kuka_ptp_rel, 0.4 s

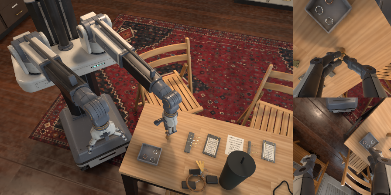R joints -14 100 217 0 -100 -76, 666 -21 999, 0 0 -100, 0 100 0, 126, tips 0 -75 146, 12 74 147, -12 74 147. L joints 12 86 186 1 -85 -14, 648 292 842, 0 0 -100, -100 2 0, 3, tips 0 11 145, 12 -10 147, -12 -8 147. Torso joints 623. Camera 1141 -78 1851, -56 29 -78, 46 89 -1

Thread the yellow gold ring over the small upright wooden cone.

L: PTP_REL {A1 0.28, A2 -0.18, A3 0.8, A4 0.00, A5 0.18, A6 -0.29}
L: GRIP(0.0)
